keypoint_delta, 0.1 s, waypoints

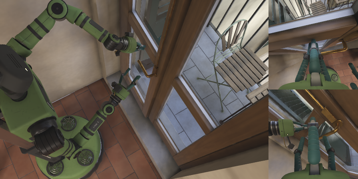R 58 1238 566, 62 -28 73, 78 30 -55, 71. L 99 1214 721, 70 65 29, 56 -26 -79, 4. Camera 2384, 4 93 36, 100 -4 0

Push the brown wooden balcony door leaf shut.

R543518588533541499506576489 L520500513505498492501501500
